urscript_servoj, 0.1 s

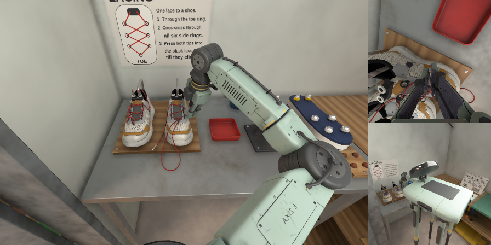R joints 76 91 -68 101 92 -96 -72, 724 -207 111, 26 6 -96, -95 -13 -27, 4. Torso joints 598. Base. Head -17 41. Camera 236 -25 516, 72 -22 -66, -29 -96 0
servoj([1.3224, 1.5810, -1.1861, 1.7697, 1.6014, -1.6817, -1.2612])
rq_move(246)
set_torso([0.598])
set_base([0.000, 0.000, 0.0000])
set_head([-0.2987, 0.7216])

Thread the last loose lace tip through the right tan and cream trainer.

servoj([1.3295, 1.6414, -1.2155, 1.8168, 1.5987, -1.7202, -0.8697])
rq_move(254)
set_base([0.000, 0.000, 0.0002])
